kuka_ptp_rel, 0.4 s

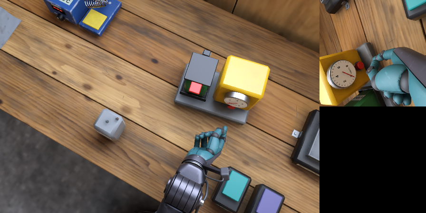R joints 86 124 24 -3 -67 149, 83 -628 117, 34 -94 -2, -44 -14 -89, 0, tips 33 78 95, 29 110 116, 5 29 74, -8 26 69, -19 29 64. Torso joints 312. Camera 116 -395 878, 15 -25 -96, -87 -48 -1

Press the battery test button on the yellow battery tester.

PTP_REL {A1 0.74, A2 5.22, A3 -15.8, A4 0.74, A5 -5.20, A6 -0.86}
